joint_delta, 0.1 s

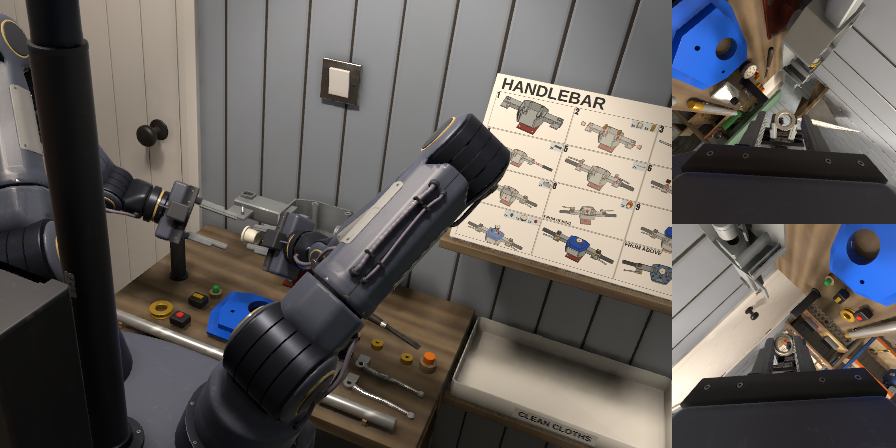R joints 13 43 23 127 119 34 -60, 435 41 208, 39 86 -32, -64 0 -77, 27. L joints 31 33 13 124 76 48 -32, 433 108 206, 38 -87 -31, 64 0 77, 50. Torso joints 560. Base. Camera -473 -458 850, 81 31 -50, 40 -91 9

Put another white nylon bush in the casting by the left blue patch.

R500500500500500500500473 L490507503491508488507500 B500500500
